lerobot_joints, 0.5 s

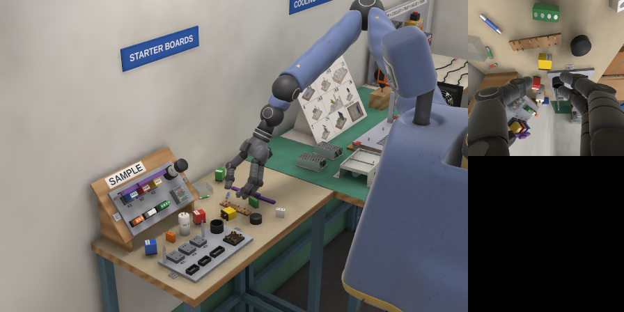R joints 126 39 -128 132 -30 2 18, 620 -11 103, 18 53 -83, -95 30 -1, 49, tips 0 -37 177, 15 35 178, -15 35 178. Torso joints 580. Camera -343 1392 1069, 51 -74 -45, -83 -56 -1
{"j1.pos": 126.4, "j2.pos": 39.4, "j3.pos": -127.8, "j4.pos": 132.0, "j5.pos": -29.7, "j6.pos": 1.8, "j7.pos": 17.5, "grip.pos": 32, "thumb_x.pos": 0.0, "thumb_y.pos": -36.6, "thumb_z.pos": 176.7, "index_x.pos": 15.2, "index_y.pos": 34.8, "index_z.pos": 177.8, "middle_x.pos": -15.2, "middle_y.pos": 35.0, "middle_z.pos": 177.9, "t1.pos": 580.3}

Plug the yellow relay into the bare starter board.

{"j1.pos": 118.5, "j2.pos": 42.1, "j3.pos": -124.1, "j4.pos": 131.7, "j5.pos": -31.1, "j6.pos": -2.5, "j7.pos": 13.6, "grip.pos": 32, "thumb_x.pos": 0.0, "thumb_y.pos": -36.9, "thumb_z.pos": 176.8, "index_x.pos": 15.2, "index_y.pos": 35.2, "index_z.pos": 177.8, "middle_x.pos": -15.2, "middle_y.pos": 35.0, "middle_z.pos": 178.3, "t1.pos": 579.5}
